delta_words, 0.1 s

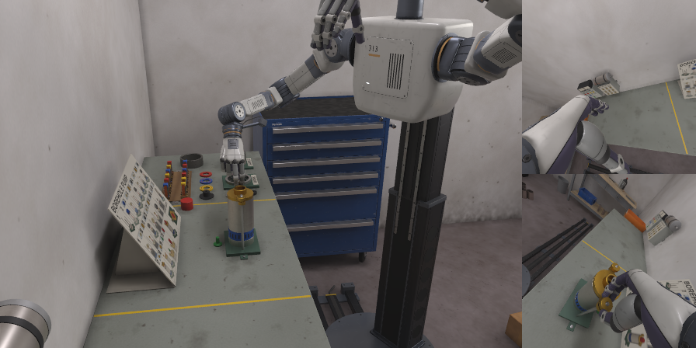R -80 581 1333, 0 100 0, 6 0 -100, 20, tips 15 30 124, 24 64 125, 7 66 125, -10 40 60, -21 40 55. L 148 92 871, 0 100 0, 79 0 61, 96, tips 15 12 123, 21 -106 124, 4 -106 125, -13 -107 122, -28 -104 102. Base. Camera 1589, 0 39 92, 100 1 0

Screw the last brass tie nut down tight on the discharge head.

R left 1 near 1 cw 29 close 15t501511496i499494498m500496498r500501498l500500498 L left 1 B500500500
